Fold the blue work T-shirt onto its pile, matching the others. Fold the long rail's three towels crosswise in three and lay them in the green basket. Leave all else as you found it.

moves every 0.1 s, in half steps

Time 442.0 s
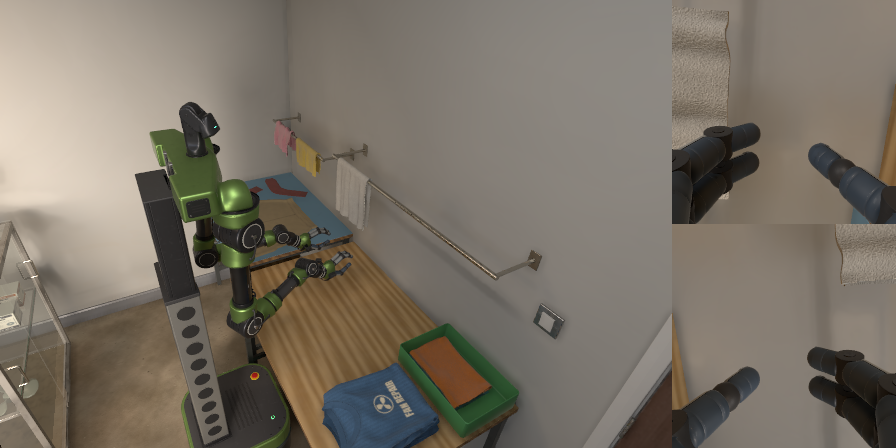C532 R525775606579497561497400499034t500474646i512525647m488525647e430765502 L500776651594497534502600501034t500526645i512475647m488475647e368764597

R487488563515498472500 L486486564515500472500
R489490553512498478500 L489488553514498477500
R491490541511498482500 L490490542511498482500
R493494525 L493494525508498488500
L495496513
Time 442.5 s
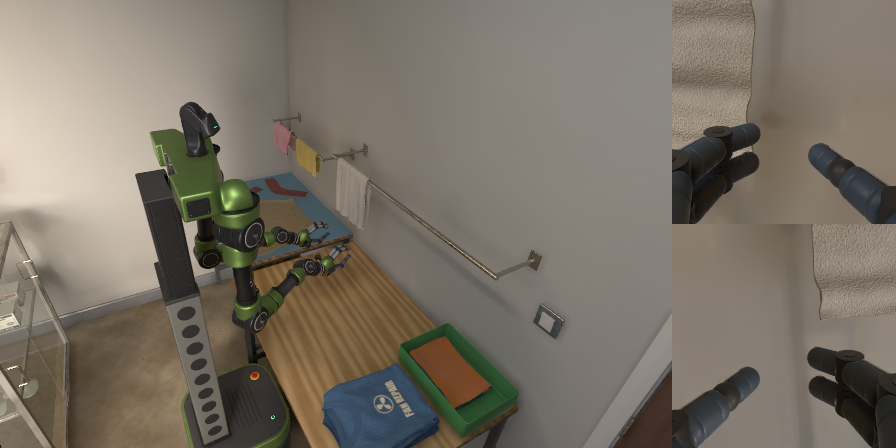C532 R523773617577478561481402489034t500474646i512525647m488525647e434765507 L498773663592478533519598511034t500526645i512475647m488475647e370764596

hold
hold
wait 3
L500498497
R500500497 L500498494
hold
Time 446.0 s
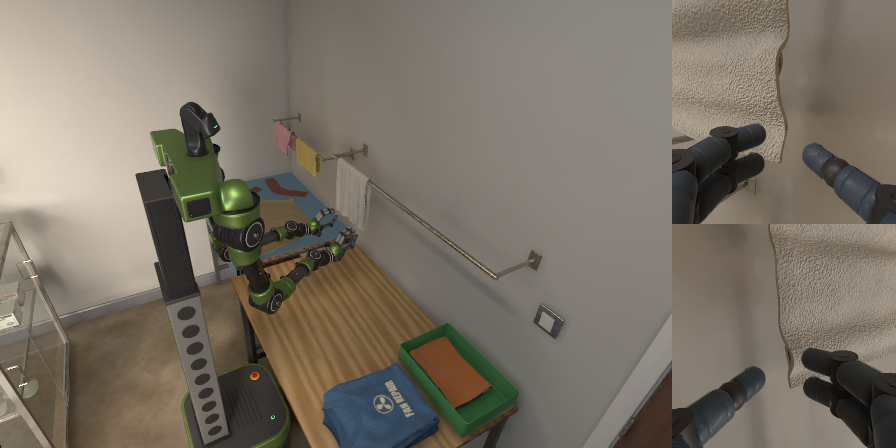C532 R531761637567450555455414475026t500478646i512521646m488521646e445762527 L507762684582450527545586524026t500522645i512479647m488479646e388764610

R521476505503500492500 L529480511506498492500
R520472507505500490500 L526478511506500492500
R520470507505500490500 L524476511508500490500
R518470508508500490500 L521472508506500489500
R514468506506500489500 L518470508506500489500
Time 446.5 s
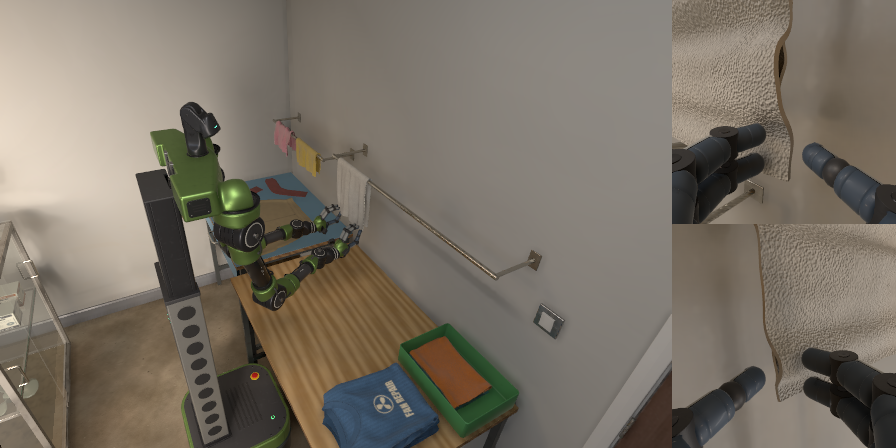C532 R536755639563443553449418472026t500478646i512521646m488521646e448760531 L514757687578443525551581528026t500522645i512479647m488479646e394763614

R510466505505500490500 L511466503505500490500
R503464500503500494500 L503464500
R496462496501500499500 L492464494501500499500
R488464490500500503500 L482470489500500503500
R481472488497500506500 L475476485497500506500
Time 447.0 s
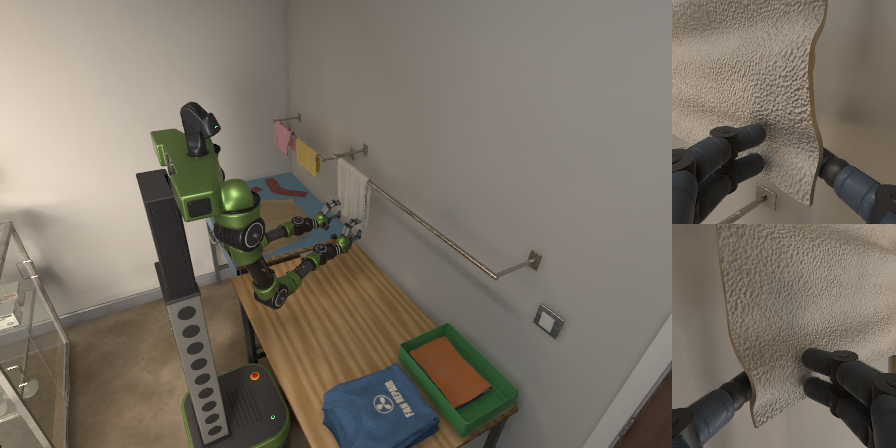C532 R537748640561440552447421471026t500478646i512521646m488521646e449760532 L514751687576440524553579530026t500522645i512479647m488479646e395763614

R478478485497500506500 L473480482495500507500
R479484486495500507500 L474484483495500507500
R482486489495500507500 L477484486495500507500
R488490492495500507500 L481486488497500506500
R489492494497500506500 L483486491497500506500
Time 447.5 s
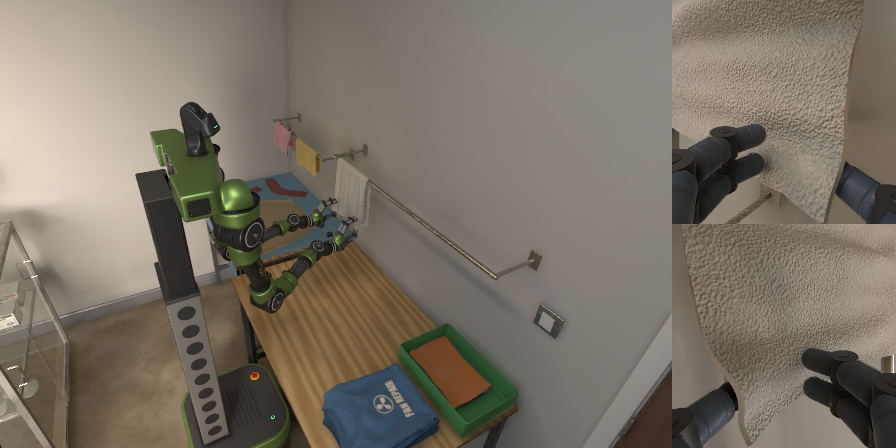C532 R533745638564445553451417473026t500478646i512521646m488521646e446762528 L509747684579444526549583527026t500522645i512479647m488479646e389764610

R493496495498500504500 L488490492
hold
R497498497
hold
hold
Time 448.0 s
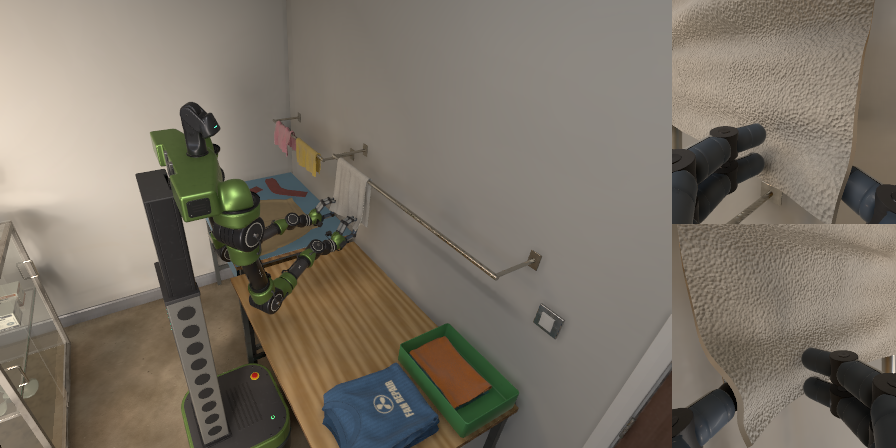C532 R532744637565446554452416474026t500478646i512521646m488521646e445762527 L508747683580446526548584527026t500522645i512479647m488479646e388764609

hold
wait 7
R500500497t500503499i500499500m500499500 L500502497t500497499i500503499m500502499
R501502499t500509497i500494498m500494498 L501506499t500487495i500511496m500510497
R503504500t500503499i500499500m500499500 L501510499t500476489i500520492m500519493
R503504500t500511496i500491497m500491497 L503514500t500470483i500525489m500525489
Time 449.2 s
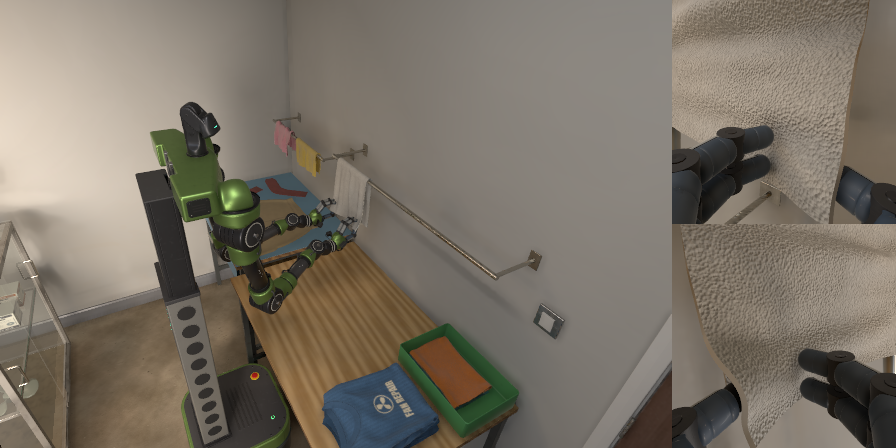C532 R532745637565446554452416474017t500483644i512518646m488518646e445762527 L508748683580446526548584527006t500511641i512488643m488487644e388764609

R503506500t500500501i500499501m500499501 L503514500t500477487i500520491m500521491
R503506500t500501502i500497501m500497501 L503512500t500482490i500517493
R503506500t500499503i500499502m500499502 L503510500t500483491
R503504500t500502502i500497501m500497501 L503508500m500516493
R503504500t500504500i500495500m500495500 L503506500t500482490i500517492
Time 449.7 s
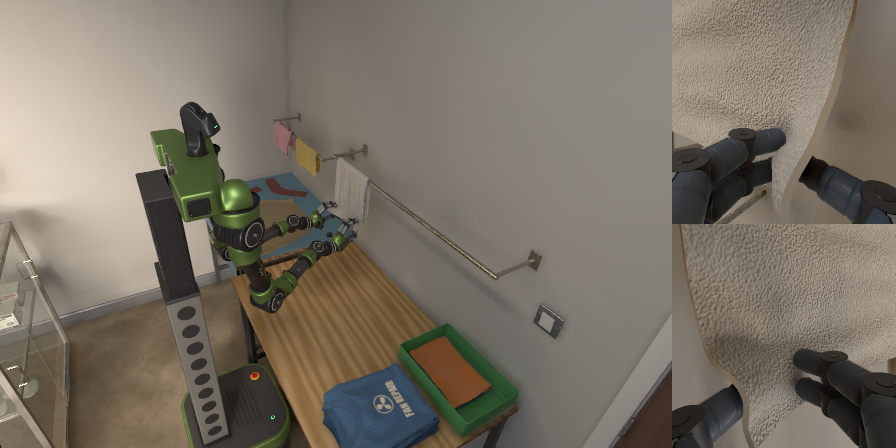C532 R533747638565446554452416474012t500486646i512515647m488514647e446761528 L509750684580446526548584527000t500505639i512493643m488493642e389764610

R503504500t500510496i500492497m500492497 L503506500i500518492m500517492
R501506499t500522488i500482492m500482492 L503506500t500481489
R501506499t500531480i500475487m500475487 L503506500m500518492
R501504499m500477488 Lt500480488i500518491m500518491
Li500519491
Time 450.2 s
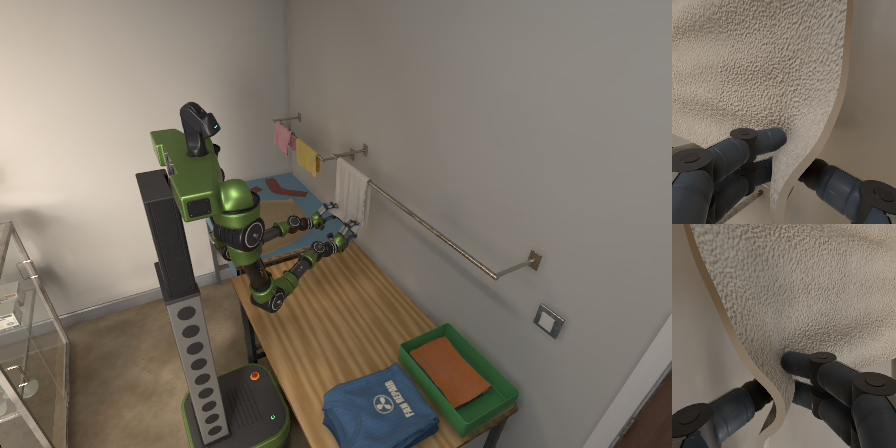C532 R534748638565446554452416474000t500495642i512506644m488507644e446761529 L510752685580446526548584527000t500505639i512493643m488493643e390764611

Rm500479489
hold
Li500519490m500518491
Lt500479488
hold
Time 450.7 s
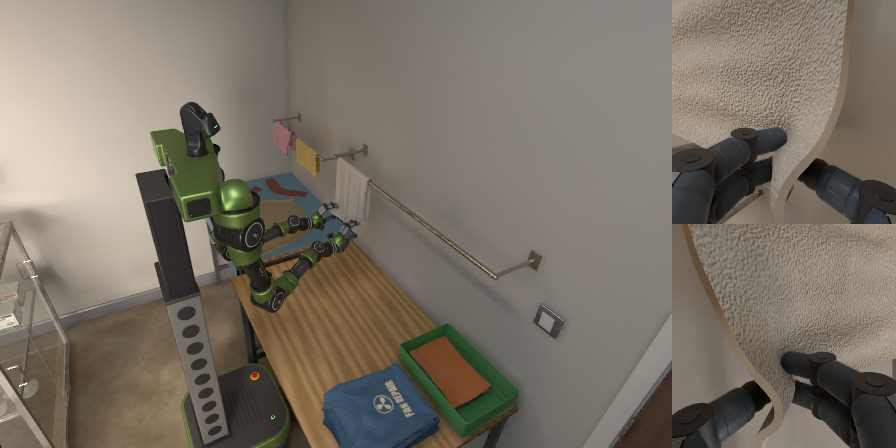C532 R534748638565446554452416474000t500495642i512506644m488506644e446761529 L510752685580446526548584527000t500505640i512493644m488493643e390764611

hold
Lt500479487i500520490m500519490
Lm500520490
hold
hold
R489496491500500503500 L486492491498500504500
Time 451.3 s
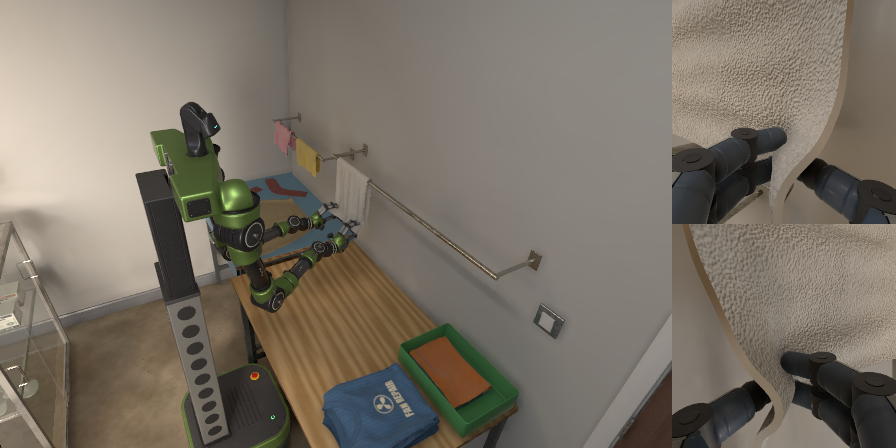C532 R534748638565446554452416474000t500495642i512506644m488506644e446761529 L510752685580446526548584527000t500504640i512493644m488493644e390764611

R478492485497500506500 L474484483497500506500
R463484477495500510500 L459472473495500510500
R452476471494500511500 L449460468494500511500
R448468469494500511500 L444452465494500514500
R448464469492498512500 L443446468492498512500
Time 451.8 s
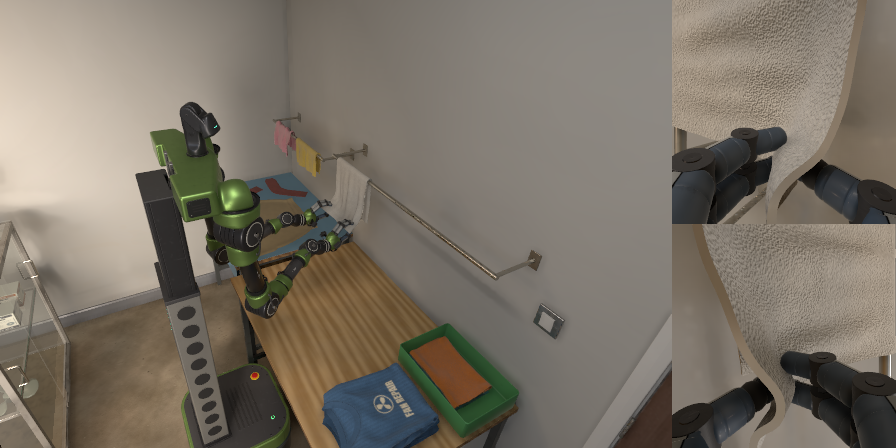C532 R526744634569453556459412477000t500495642i512506644m488506644e442763523 L501745679584454528541588523000t500504640i512493644m488493644e382765605

R450456472492498512500 L448442469492498512500
R452452474494500514500 L452440471492500512500
R455444474494500514500 L453436472492500512500
R456436475494500511500 L457434474494500514500
R462430476494500511500 L460430477494500511500
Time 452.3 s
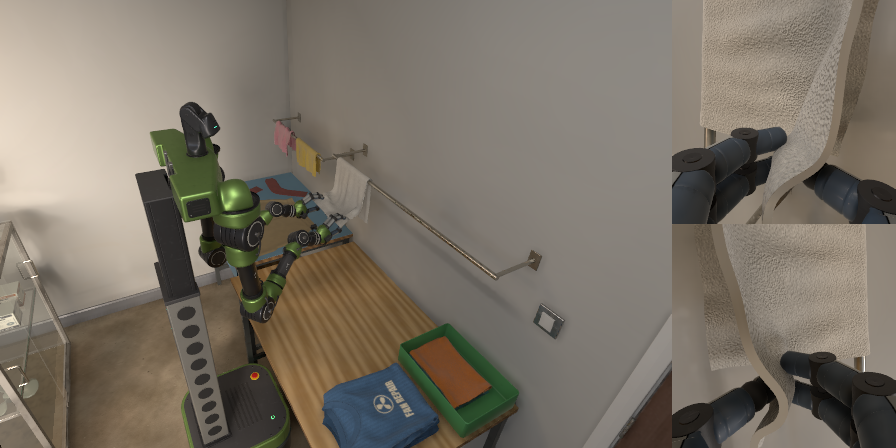C532 R516733629573463558467407482000t500495642i512506644m488506644e438764517 L491733674588464531532593518000t500504640i512493644m488493644e376765599

R464430478494500511500 L464432478494500511500
R470438482495500510500 L470440482495500510500
R477450486495500507500 L477452486
R485468489498500504500 L486470491498500504500
hold
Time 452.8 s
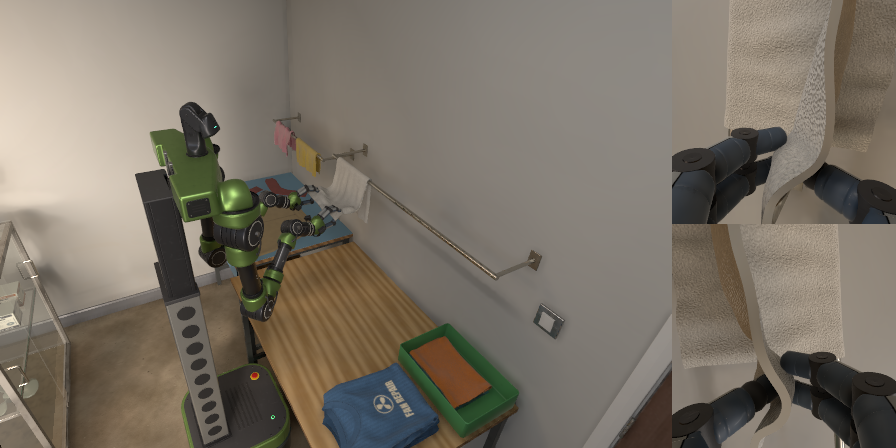C532 R511723626575470559473405485000t500495642i512506644m488506644e438764519 L486723671590470532526595515000t500504640i512493644m488494644e376765599

hold
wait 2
R499496499
R499490499e501492501 L497490497e500492500
R499478499e501478501 L497478497e500478500
R499462499e500462500 L497460497e500462500
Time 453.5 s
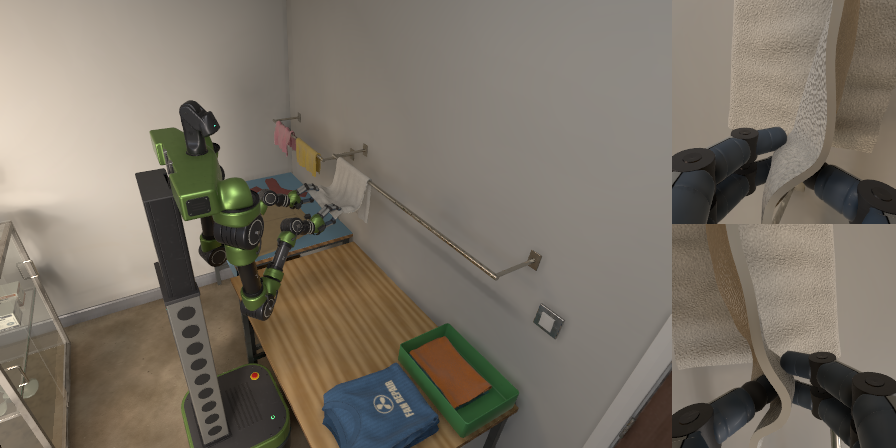C532 R511720626575470559473405485000t500495642i512506644m488506644e438763519 L486720671590470532526595515000t500504640i512493644m488494644e376764599

R497446497e501452501 L499446499e503452503
R497434497e503446506 L499434499e505448506
R499436496e503446506 L499436499e505446506
R500440497e501446504 L500440497e503446503
R500446497e500446500 L500444497e500446500
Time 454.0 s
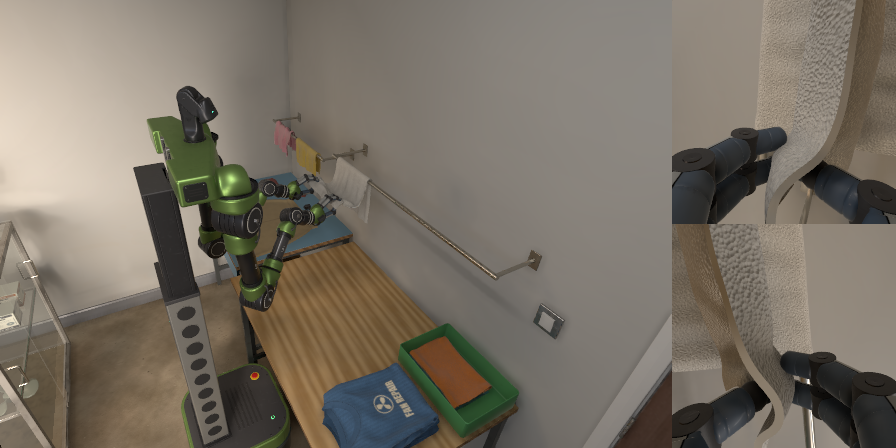C532 R511708626575470559473405485000t500495642i512506644m488506644e438752520 L486708671590470532526595515000t500504640i512493644m488494644e377753600

R499444499e501446501 L499442496e501446501
R497444497e501446501 L497444497e501446501
R497446497e500448500 L497446497e500448500
R497448497e500448500 L499448499e500448500
R499450499e500448500 L499448499e500448500
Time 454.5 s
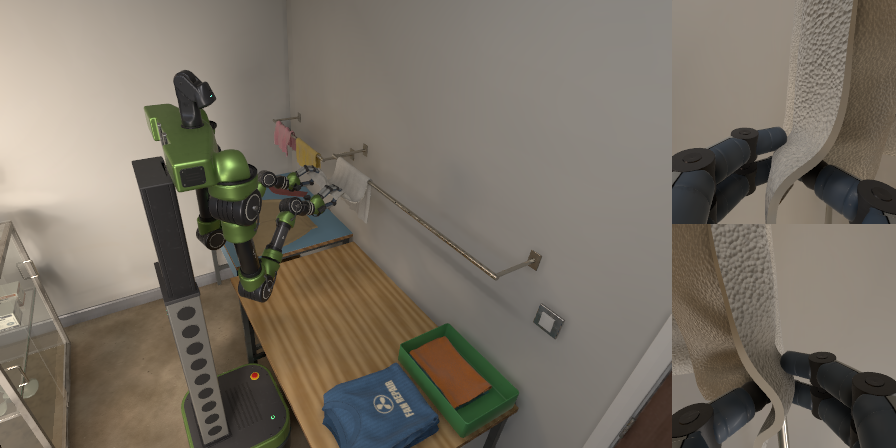C532 R511697626575469559473405485000t500495642i512506644m488506644e438741520 L486697671590470532526595515000t500504640i512493644m488494644e377742600

R500448497e500448500 L499446499e500448500
R500446497e500448500 L497446497e500448500
R499452496e500448497 L497452497e497448497
R497466497e497454494 L499466496e495454494
hold
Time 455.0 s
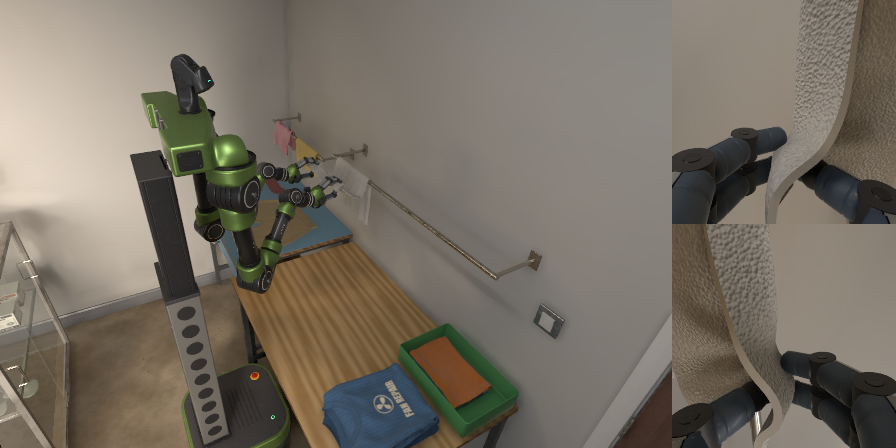C532 R511687626575470559473405485000t500495642i512506644m488506644e438730519 L486687671590470532526595515000t500504640i512493644m488494644e376731600

hold
hold
hold
hold
R500482497 L499484499
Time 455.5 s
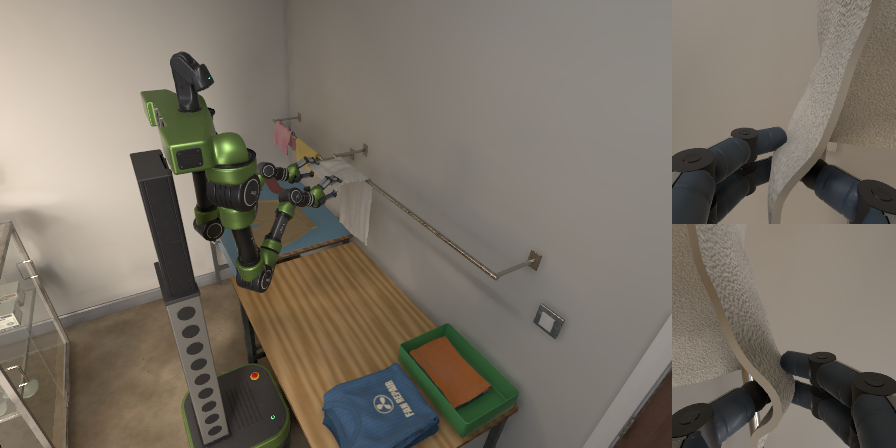C532 R511687626575470559473405485000t500495642i512506644m488506644e438728519 L486687671590470532526595515000t500504640i512493644m488494644e376729599

R501468499501500499500 L500468500500500497500
R503452500502500496500 L503452500502500496500
R504444502 L504442502
R507432502502500496500 L507430502502500496500
R507420502502500496500 L507422502503500494500
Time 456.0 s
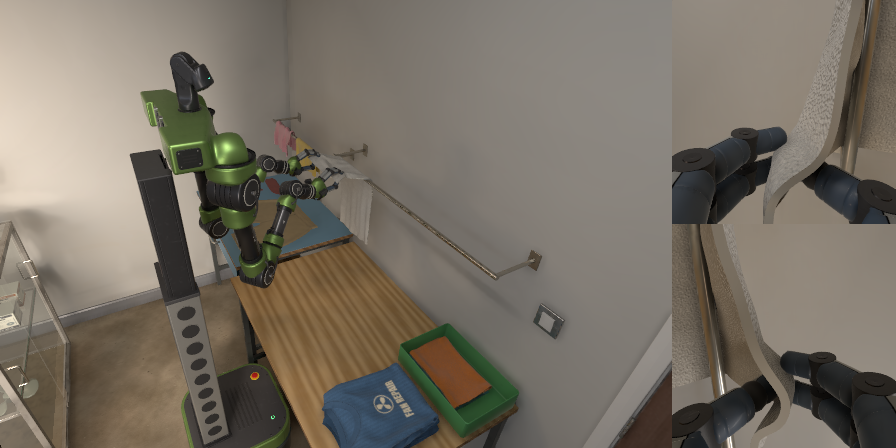C532 R512676627574467559471406484000t500495642i512506644m488506644e440727524 L487676672589468532529595516000t500504640i512493644m488494644e381729603

R507410502503500494500 L506412503503502494500
R504404502503500494500 L506404503503502494500
R504400502505500493500 L504398502503500494500
R504398502505500493500 L506398500505500493500
R504398499505500493500 L504398499505500493500
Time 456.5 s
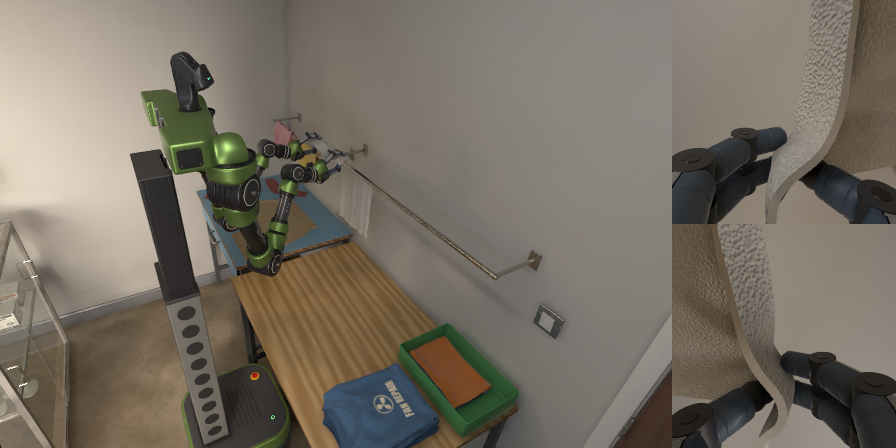C532 R514658628573463558468407482000t500495642i512506644m488506644e445724536 L489658673588464531532593518000t500504640i512493644m488494644e393728614

R503396497503500494500 L501398499505500493500
R501398499505500493500 L500396497505500493500
R500396497505500493500 L500396497505500493500
R499398496505500493500 L499396496503500492500
R497396494505500490500 L499398496505500490500
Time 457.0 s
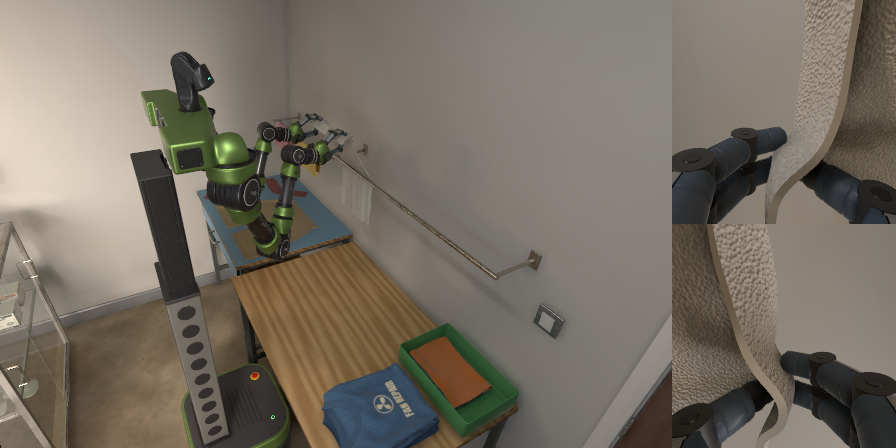C532 R515635628571458557463409479000t500495642i512506644m488506644e451717550 L489635673586458530537590520000t500504640i512493644m488494644e407722628

R496398496505500490500 L496398496505500490500
R496398496506500492500 L496398496506500492500
R496398496506500492500 L495398494506500492500
R495398494505500490500 L495398494506500492500
R496398493505500490500 L495398494505500490500
